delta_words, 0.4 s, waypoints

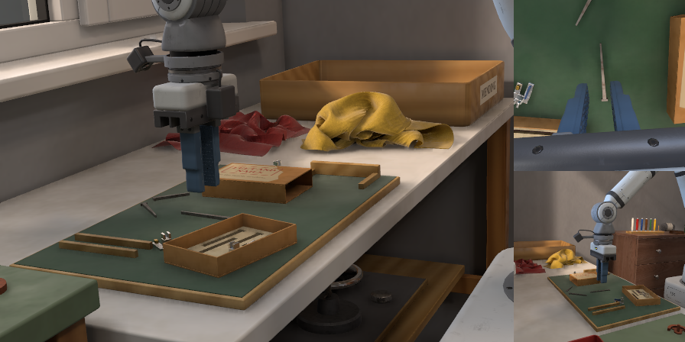R -80 259 1000, 0 100 -1, 52 1 85, 22. Camera 321, -1 25 97, 100 6 0

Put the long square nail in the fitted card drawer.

R left 2 down 4 away 7 tipaway 0
